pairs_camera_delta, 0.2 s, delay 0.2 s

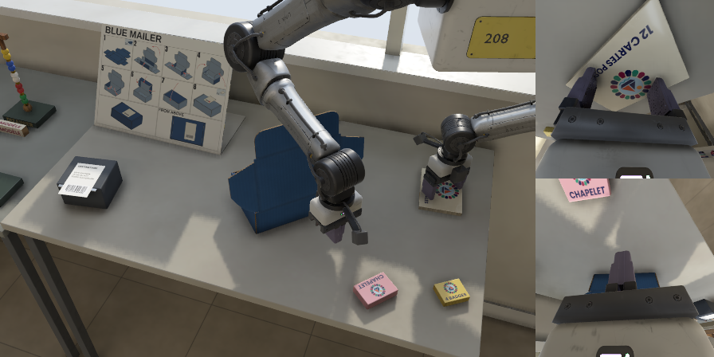R 137 114 1123, 2 73 69, -85 37 -36, 0. L 451 21 1382, 2 73 69, 91 -30 29, 80. Base. Camera 1778, -2 -73 -69

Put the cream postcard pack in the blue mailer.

R: position x=+77 y=-17 z=+27 rotation rx=-0.1 ry=-4.8 rz=-4.5 grip=+1 | L: position x=-5 y=+23 z=-21 rotation rx=+0.3 ry=+12.4 rz=+11.7
